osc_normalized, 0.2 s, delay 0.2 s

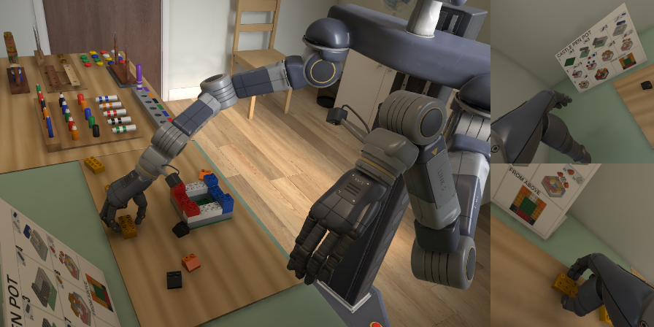R 637 -280 32, 0 0 -100, 97 -23 0, 37, tips 15 21 124, 24 72 125, 6 73 125, -10 40 66, -21 40 59. L 547 187 287, 0 0 -100, -100 0 0, 96, tips 15 12 123, 21 -106 124, 4 -106 125, -13 -107 122, -28 -104 102. Base. Camera 962 393 718, -61 -57 -55, -74 66 12

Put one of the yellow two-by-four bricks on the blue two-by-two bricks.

[-0.004, -0.001, 0.009, 0.000, 0.000, 0.000, 0.47, -0.006, -0.026, 0.006, -0.001, -0.010, 0.000, 0.000, -0.022, -0.003, 0.000, -0.006, 0.001, 0.004, -0.007, 0.000, 0.000, 0.000, 0.000, 0.000, 0.000, 0.000, -1.00, 0.000, 0.000, 0.000, 0.000, 0.000, 0.000, 0.000, 0.000, 0.000, 0.000, 0.000, 0.000, 0.000, 0.000, 0.000, 0.000, 0.000, 0.000]
